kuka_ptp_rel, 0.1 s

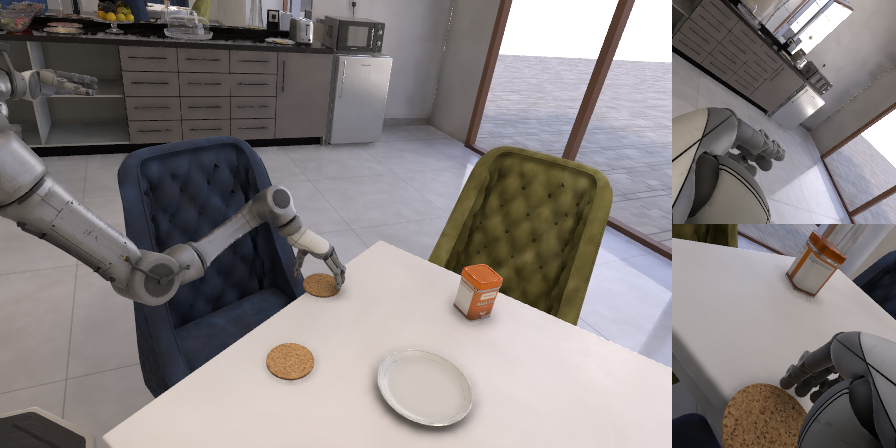R joints 23 22 11 72 -23 -86 72, 603 -610 766, 3 -8 -100, 10 -99 8, 97, tips 10 -5 134, 25 106 136, 6 110 136, -11 110 132. L joints 30 21 -39 140 -16 -86 132, 580 58 1143, 64 -75 -16, -74 -66 10, 104, tips 9 10 133, 25 -112 135, 6 -113 135, -11 -113 131. Torso joints 720. Camera -301 -941 1454, 83 27 -48, 36 -93 10

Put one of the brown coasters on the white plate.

R: PTP_REL {A1 -0.91, A2 -0.57, A3 -1.66, A4 -0.01, A5 -3.00, A6 0.80, A7 1.94}
R: GRIP(78.2)
R: SET_thumb({thumb_x 0.5, thumb_y 3.4, thumb_z 0.0})
R: SET_index({index_x 0.0, index_y -3.7, index_z 0.0})
R: SET_middle({middle_x 0.0, middle_y -3.5, middle_z 0.0})
R: SET_ring({ring_x 0.0, ring_y -3.6, ring_z 0.0})
